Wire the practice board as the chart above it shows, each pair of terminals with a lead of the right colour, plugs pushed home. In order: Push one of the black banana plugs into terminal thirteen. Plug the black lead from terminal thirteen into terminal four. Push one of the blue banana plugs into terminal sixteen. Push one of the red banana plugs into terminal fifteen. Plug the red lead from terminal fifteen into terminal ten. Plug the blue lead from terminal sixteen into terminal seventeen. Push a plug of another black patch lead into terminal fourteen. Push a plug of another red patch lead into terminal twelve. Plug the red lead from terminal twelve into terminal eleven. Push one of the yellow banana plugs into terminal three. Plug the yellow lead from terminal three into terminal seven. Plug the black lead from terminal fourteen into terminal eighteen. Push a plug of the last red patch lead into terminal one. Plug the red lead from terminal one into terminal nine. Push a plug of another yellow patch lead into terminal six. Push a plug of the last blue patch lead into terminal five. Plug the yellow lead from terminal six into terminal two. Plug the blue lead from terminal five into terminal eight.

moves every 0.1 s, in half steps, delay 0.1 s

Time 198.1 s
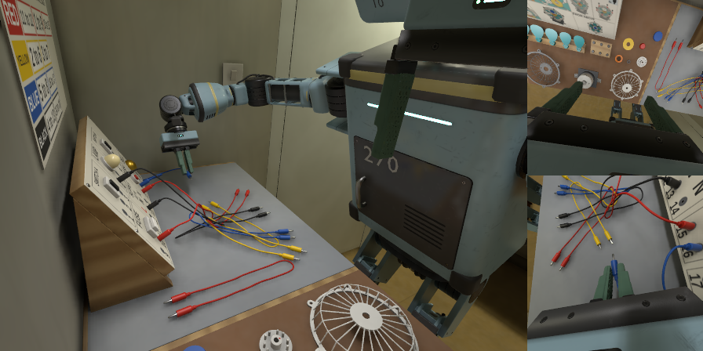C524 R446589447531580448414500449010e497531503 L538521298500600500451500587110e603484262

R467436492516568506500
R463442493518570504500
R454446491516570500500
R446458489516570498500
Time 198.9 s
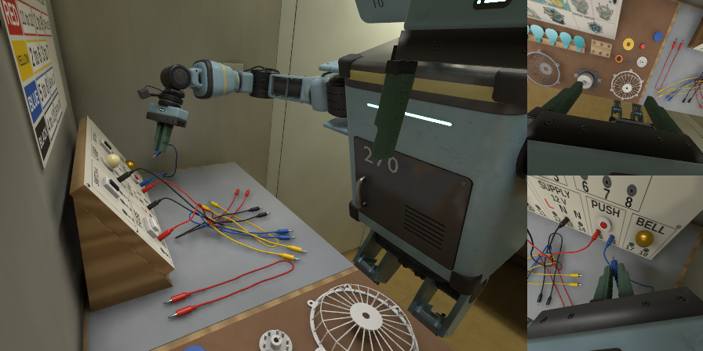C524 R426573442482592466413501549010e500526506 L538521298500600500451500587110e603484262

R472560497514568490500e471508468
R484552500510558489500e476508473
R492538500506544492500
R498528501505526495500
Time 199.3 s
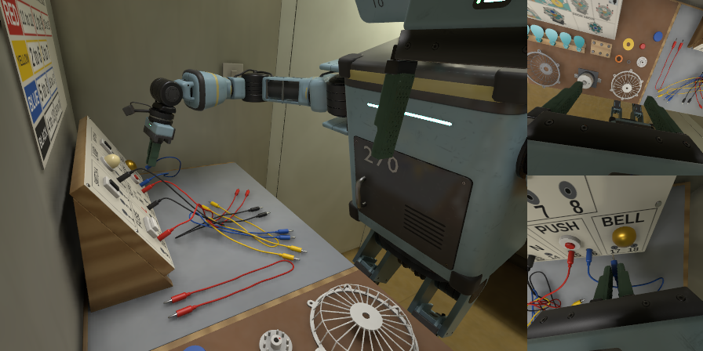C524 R420585441478596483443501582010e493528499 L538521298500600500451500587110e603484262

R498514501501510498500
R500508500
R500504500500500500500
hold
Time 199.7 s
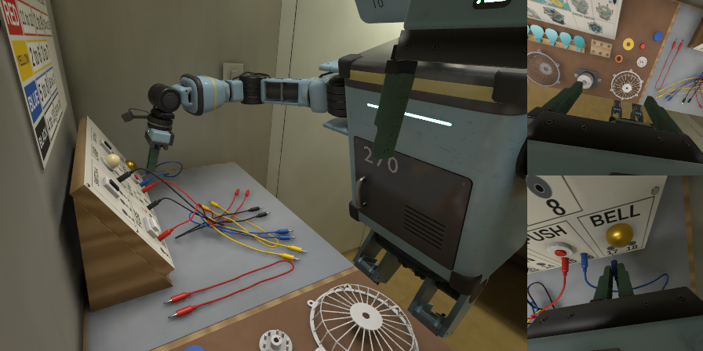C524 R420588441478597486450501587010e492530497 L538521298500600500451500587110e603484262

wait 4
R495500495499500502500
R488502493497500505500
R485506491
R488508493
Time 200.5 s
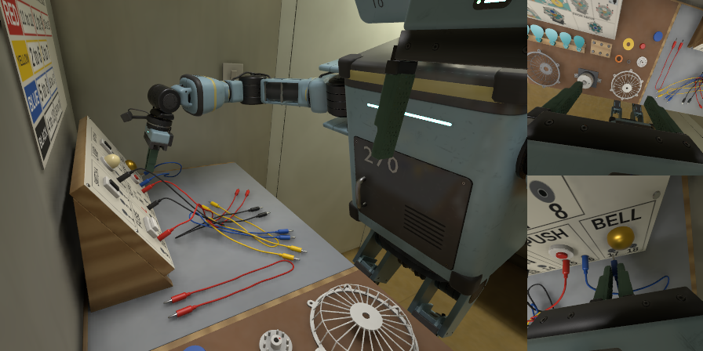C524 R419588440476596485450501587010e492530497 L538521298500600500451500587110e603484262

R487510491
R485510491
R483512490
R483512490
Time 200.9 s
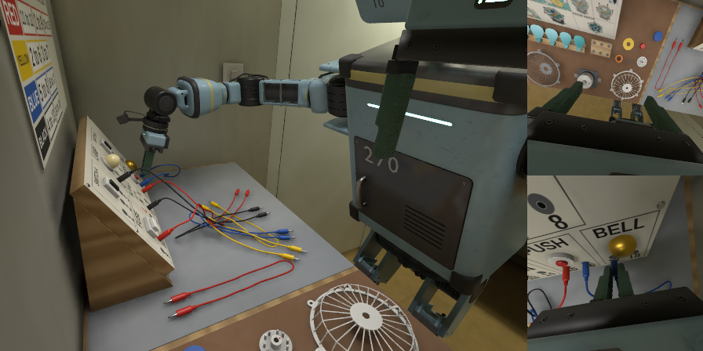C524 R416590439476596485450501587010e490531494 L538521298500600500451500587110e603484262

R483512492
R488510495
R496502499
R501500502
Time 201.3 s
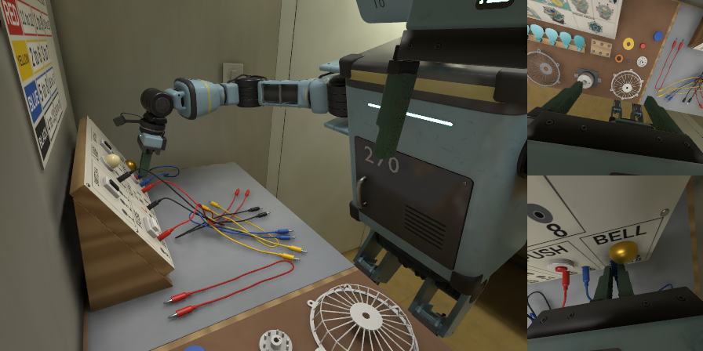C524 R415591438477596486450501587010e489532492 L538521298500600500451500587110e603484262

R502498501
hold
hold
R500498500500500500510
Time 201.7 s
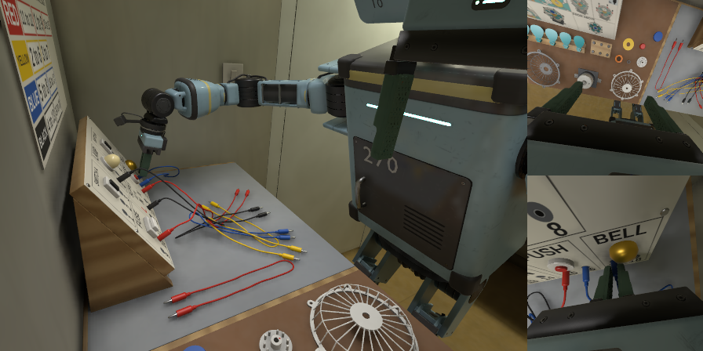C524 R415591438476596485450501587010e489532493 L538521298500600500450500587110e603484262

R500498500500500500507
hold
hold
R502500501
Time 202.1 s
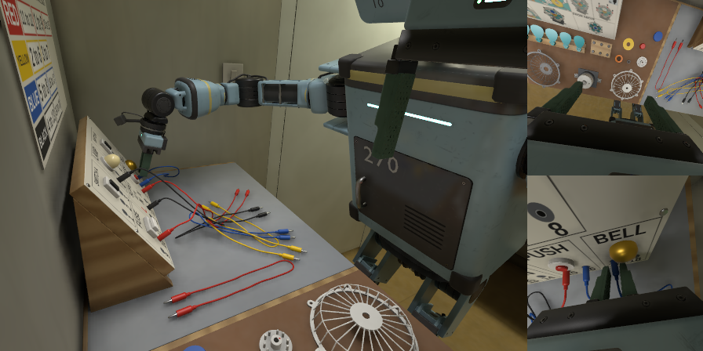C524 R415590438476596485450501587017e489531493 L538521298500600500451500587110e603484262

R505492503
R509482504500498500500
R518464506499486502500
R530450505499470502505
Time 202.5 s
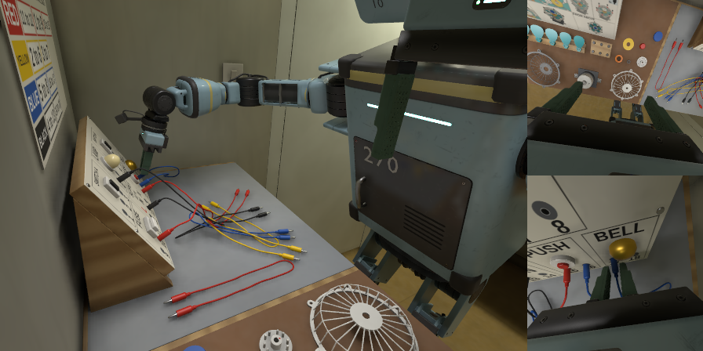C524 R416588439476596485450501586017e490531494 L538521298500600500451500587110e603484262

R542446503497452503500
R553448498495438505500
R561456496493432504500
R566460493493430504500
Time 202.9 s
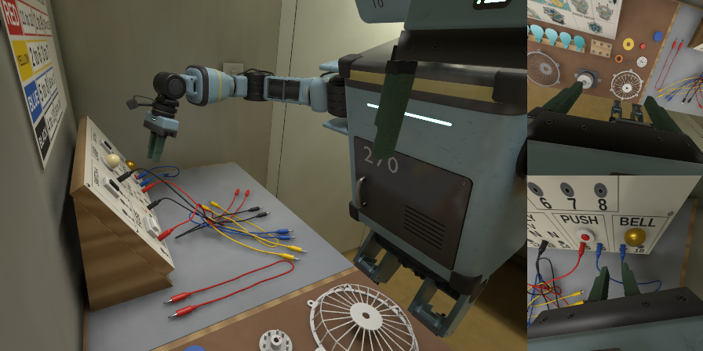C524 R425577439479595475424500565022e496527502 L538521298500600500451500587110e603484262

R572470490492432502500
R576478489492432500500
R577484488492432500500
R581490485492432500500
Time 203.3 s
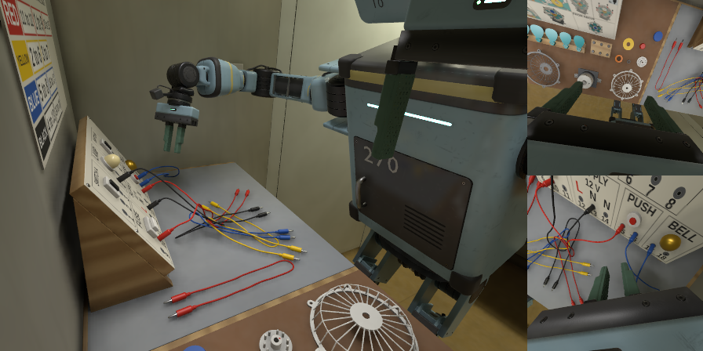C524 R440570437493592463402500519022e502525508 L538521298500600500451500587110e603484262

R581498485493432498500
R579502486493432496500
R581508485493430496500
R581512485493430496500
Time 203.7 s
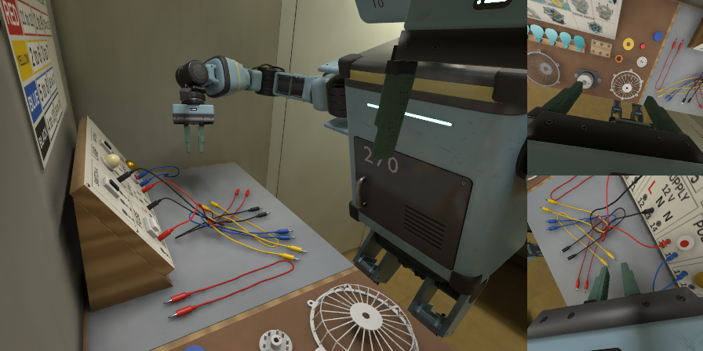C524 R458569434514590459405500468022e505524511 L538521298500600500451500587110e603484262

R577516486492432494500
R575522487494432493500e482504486
R573528487496432493500
R569530488496432493500
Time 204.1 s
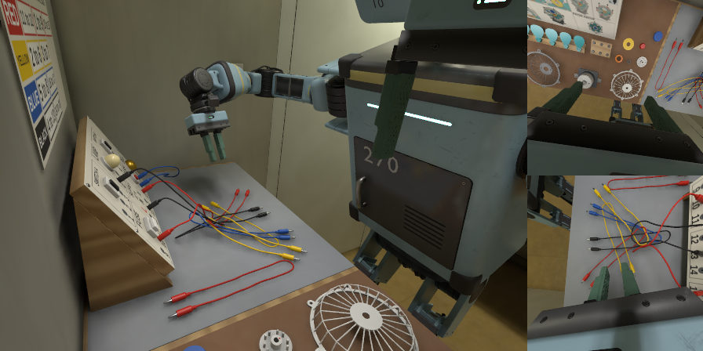C524 R475572431537587468434500425022e503525509 L538521298500600500451500587110e603484262

R566538491496432491500
R562540492497432490500
R556546494500432492500
R550554495500432492500
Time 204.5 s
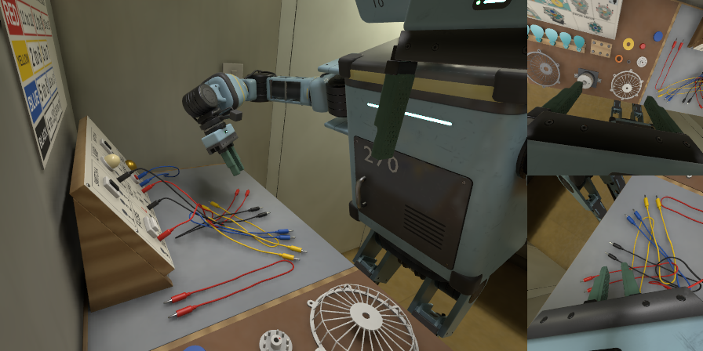C524 R490580429554584490480500402022e497529503 L538521298500600500451500587110e603484262

R541560498500432492500
R529560501502434491500e465534445
R518552504502446493500
R507540502501460498500
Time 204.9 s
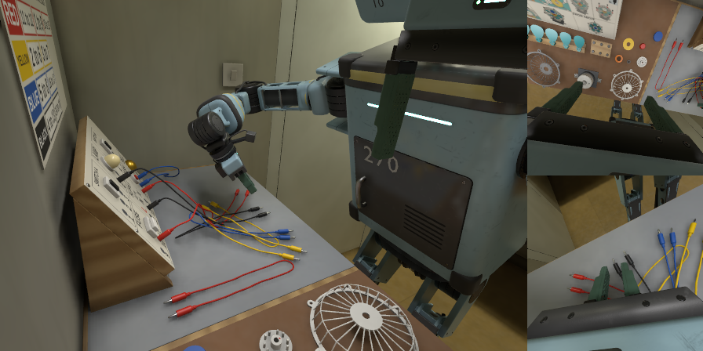C524 R499593429557580519532500405022e489537492 L538521298500600500451500587110e603484262

R503528503501476498500
R501516502500490500500
hold
R500502500500500500500
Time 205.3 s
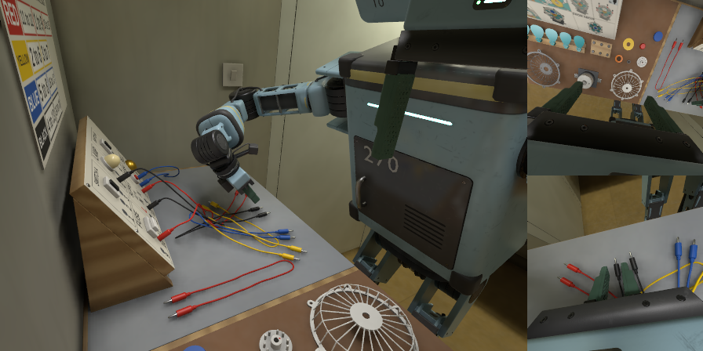C524 R500599429553579531550500414022e487541487 L538521298500600500451500587110e603484262

hold
hold
hold
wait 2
R504518499
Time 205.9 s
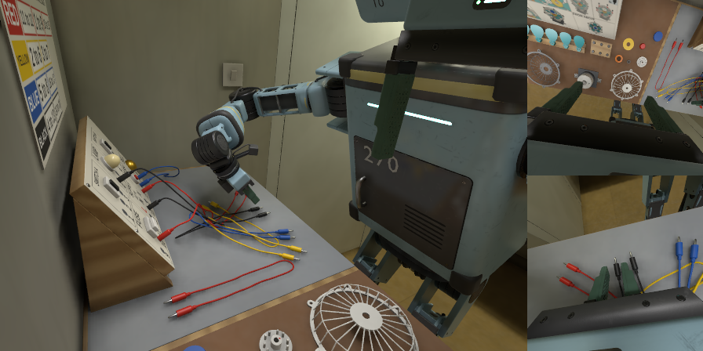C524 R500600429553579531550500414022e487541486 L538521298500600500451500587110e603484262

R506534498
R504540499
R500534500
R500524500
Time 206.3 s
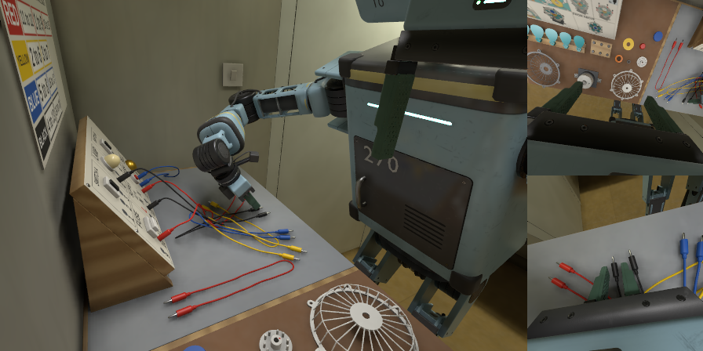C524 R501605429553579531550500414022e487543486 L538521298500600500451500587110e603484262

R500514500
R500506500
hold
R500506500500502500478
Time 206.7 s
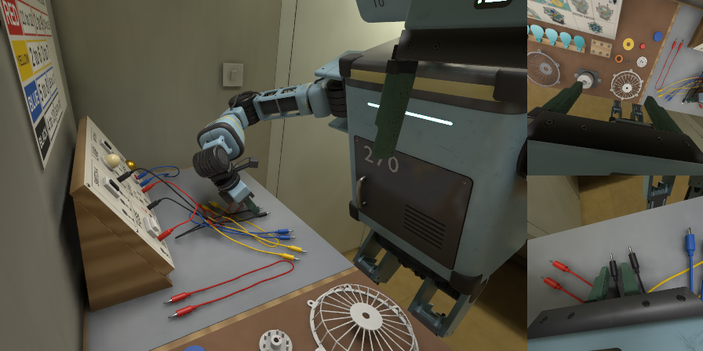C524 R501608429553579531550500414022e487544485 L538521298500600500451500587110e603484262

hold
R501506502501500502500
hold
hold
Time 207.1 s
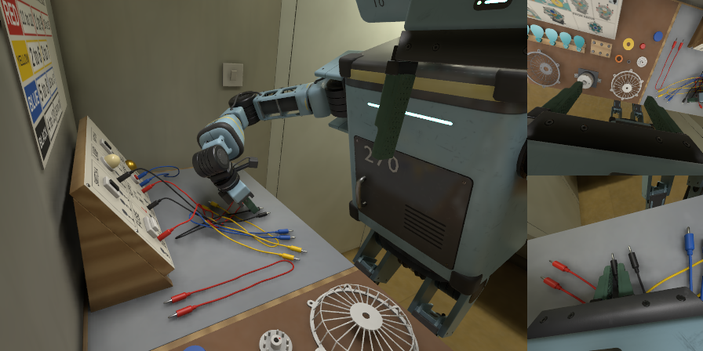C524 R501608429553579530550500413010e487544485 L538521298500600500451500587110e603484262

hold
R501496502
R501482502500502500500
R499456498499514502500
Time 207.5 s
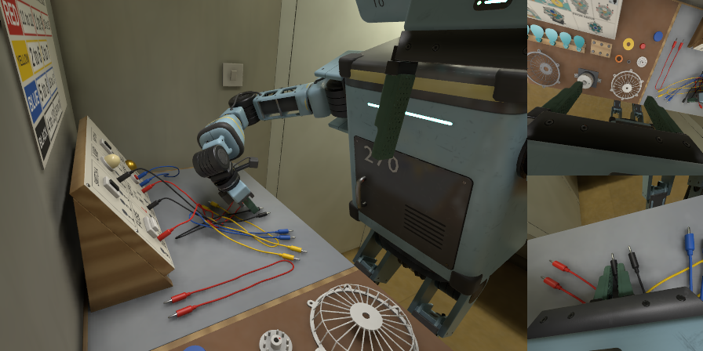C524 R501608429553579531550500413010e487544485 L538521298500600500451500587110e603484262

R498434494499530504500
R496424491498548507500
R491422488496562509500
R484422486499568511500
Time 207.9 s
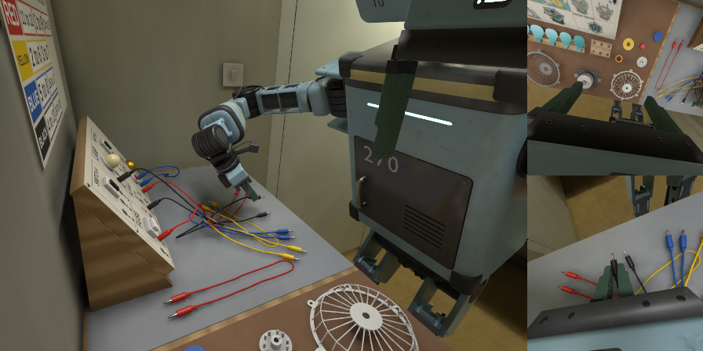C524 R500596428556581518530500405010e490538492 L538521298500600500451500587110e603484262

R479422485499568511500
R473424482501566510500
R464426482503568510500
R458430482503568510500
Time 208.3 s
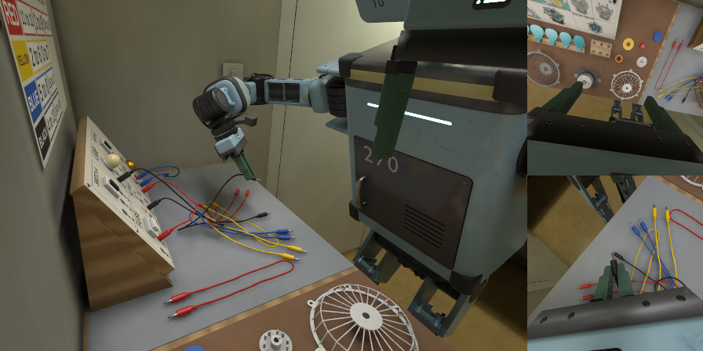C524 R495578424550586490479500402010e496530502 L538521298500600500451500587110e603484262

R452434484504568509500
R444440482506568509500
R435446480508568508500e495482497
R428454477508568508500
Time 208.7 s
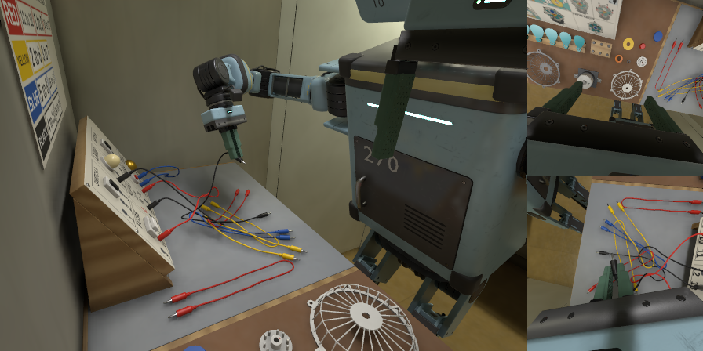C524 R485564421533590471433500425010e500525506 L538521298500600500451500587110e603484262

R422464479510568508500
R416480479512568505500
R416496479511568503500
R416512481511568503500
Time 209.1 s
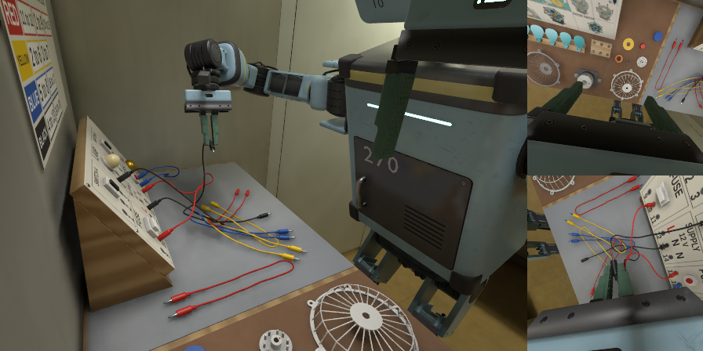C524 R468556416512593466405501468010e495523501 L538521298500600500451500587110e603484262

R419526482511568503500
R427540482511570501500
R436552486512568499500e474508463
R446564489512568497500e476510463
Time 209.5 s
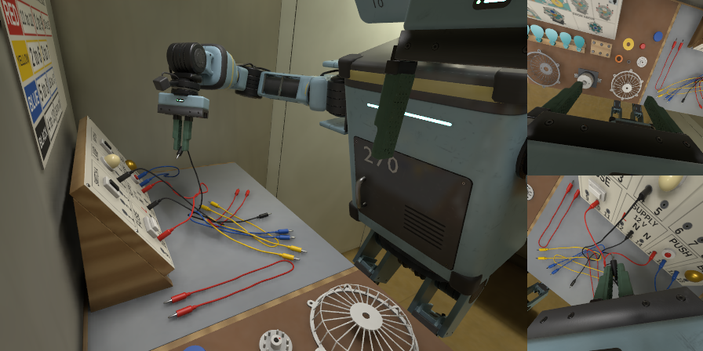C524 R451561412495596472402501519010e489525493 L538521298500600500451500587110e603484262

R454570491509568496500e481516468
R466578495509568496500
R474578496509566494500
R485566498507556494500
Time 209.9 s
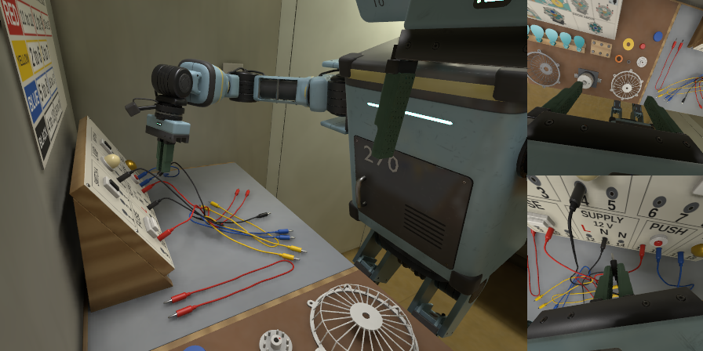C524 R440576410488598485424501565010e484528486 L538521298500600500451500587110e603484262

R491548498503542495500
R498530501501524498500
R500518500502510499500
R500510500
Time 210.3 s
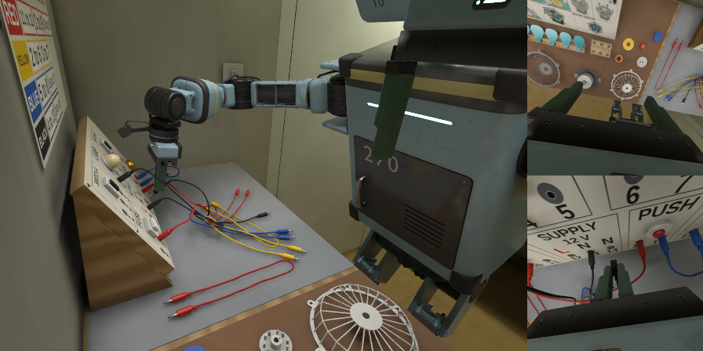C524 R438587409488599492449501586010e482532481 L538521298500600500451500587110e603484262

R500504500500500500500
hold
hold
hold
